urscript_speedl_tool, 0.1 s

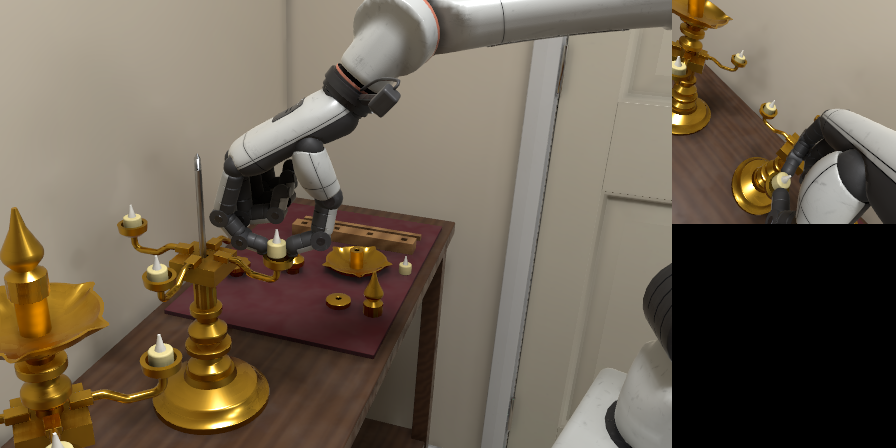R -61 382 749, 0 100 -4, -100 1 8, 6, tips 25 45 155, 26 83 156, 9 62 98, -14 58 88, -30 57 79. Base. Camera 1345, 1 42 91, 100 -2 0

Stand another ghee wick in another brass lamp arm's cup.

speedl(in_tool([0.002, -0.003, -0.016, 0.00, 0.00, 0.00]), a=5)
rq_move(250)
set_thumb([0.000, 0.000, 0.000])
set_index([0.000, 0.000, 0.000])
set_middle([0.000, 0.000, 0.000])
set_ring([0.000, 0.000, 0.000])
set_little([0.000, 0.000, 0.000])
set_base([0.000, 0.000, 0.00])
